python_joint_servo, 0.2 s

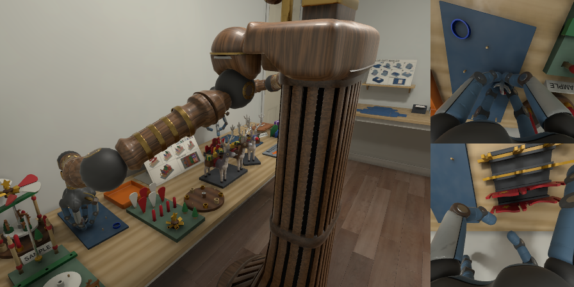R joints 58 78 -97 75 80 -80 -27, 745 -503 123, 0 0 -100, 71 71 0, 40, tips 0 -30 163, 146 0 158, 0 29 163, -144 0 159. L joints 79 71 -104 90 70 -77 -21, 598 576 34, 0 1 -100, -80 60 1, 7, tips 0 12 180, 13 0 179, 0 -14 179, -13 -1 179. Torso joints 387. Base. Camera -370 930 711, 58 -74 -35, -79 -61 -2
right.servo_j([1.020, 1.361, -1.695, 1.310, 1.396, -1.400, -0.466])
right.gripper.move(0.040)
right.move_thumb(0.000, -0.030, 0.163)
right.move_index(0.146, 0.000, 0.158)
right.move_middle(0.000, 0.029, 0.163)
right.move_ring(-0.144, 0.000, 0.159)
left.servo_j([1.377, 1.237, -1.818, 1.570, 1.219, -1.338, -0.370])
left.gripper.move(0.007)
left.move_thumb(0.000, 0.012, 0.180)
left.move_index(0.013, 0.000, 0.179)
left.move_middle(0.000, -0.014, 0.179)
left.move_ring(-0.013, -0.001, 0.179)
torso.move(0.387)
base.move(0.000, 0.000, 0.000)

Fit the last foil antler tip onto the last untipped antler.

right.servo_j([1.021, 1.361, -1.695, 1.312, 1.395, -1.400, -0.465])
right.move_ring(-0.147, 0.000, 0.158)
left.servo_j([1.393, 1.263, -1.793, 1.627, 1.238, -1.377, -0.346])
left.gripper.move(0.000)
left.move_thumb(0.000, 0.006, 0.176)
left.move_index(0.004, -0.001, 0.174)
left.move_middle(0.000, -0.008, 0.175)
left.move_ring(-0.004, 0.000, 0.175)
